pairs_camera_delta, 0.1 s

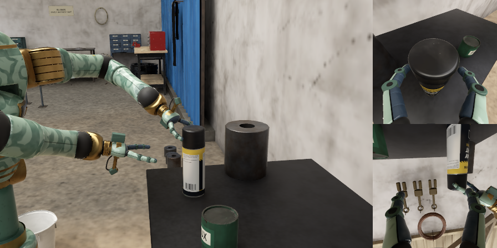R -91 73 858, 94 14 30, -26 -27 93, 83, tips 0 -50 96, 0 49 97. L 8 29 963, 70 62 -36, -60 23 -76, 67, tips 0 39 97, 0 -39 97. Camera 478, -1 -96 -28

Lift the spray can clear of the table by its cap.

R: position x=+0 y=+0 z=+0 rotation rx=-0.1 ry=+0.0 rz=+0.0 thumb thumb_x=+0 thumb_y=+0 thumb_z=+0 index index_x=+0 index_y=+0 index_z=+0 | L: position x=+13 y=+12 z=-8 grip=-20 thumb thumb_x=+0 thumb_y=-7 thumb_z=+0 index index_x=+0 index_y=+11 index_z=+0
